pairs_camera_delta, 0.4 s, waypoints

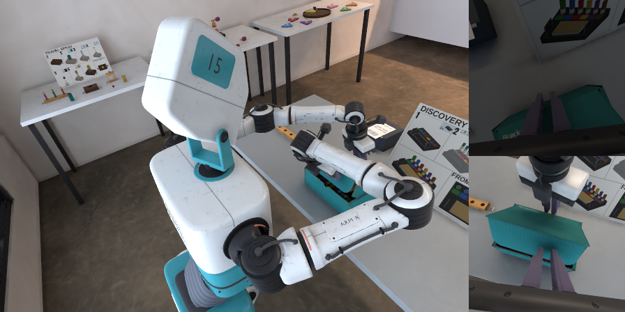R 336 65 1022, 56 38 74, 60 43 -67, 16. L 478 43 1137, 35 70 62, 25 57 -78, 16. Base. Camera 875, -14 -78 -61

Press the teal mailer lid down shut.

R: position x=+3 y=+8 z=+8 rotation rx=+0.1 ry=-0.1 rz=+0.0 grip=-1 | L: position x=-3 y=+7 z=+3 rotation rx=+0.0 ry=-0.3 rz=+1.0 grip=+1 | base forward=+0 left=+0 turn_left=+0.0
